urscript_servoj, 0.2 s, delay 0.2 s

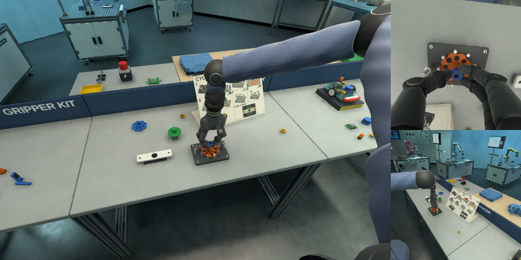R joints 101 41 -117 111 -68 0 66, 703 -230 79, 0 0 -100, -3 100 0, 15, tips 0 -19 176, 15 16 178, -15 20 178. Torso joints 788. Base. Head -13 44. Camera 137 -25 747, 70 -16 -70, -23 -97 0
servoj([1.7560, 0.7160, -2.0466, 1.9332, -1.1905, 0.0006, 1.1544])
rq_move(230)
set_thumb([0.000, -0.019, 0.176])
set_index([0.015, 0.016, 0.178])
set_middle([-0.015, 0.020, 0.178])
set_torso([0.788])
set_base([0.000, 0.000, 0.0000])
set_head([-0.2281, 0.7693])

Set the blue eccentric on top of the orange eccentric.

servoj([1.7406, 0.7128, -2.0488, 1.9258, -1.1819, -0.0111, 1.1507])
rq_move(255)
set_thumb([0.000, -0.010, 0.173])
set_index([0.015, 0.010, 0.175])
set_middle([-0.015, 0.014, 0.176])
set_base([0.000, 0.000, -0.0001])
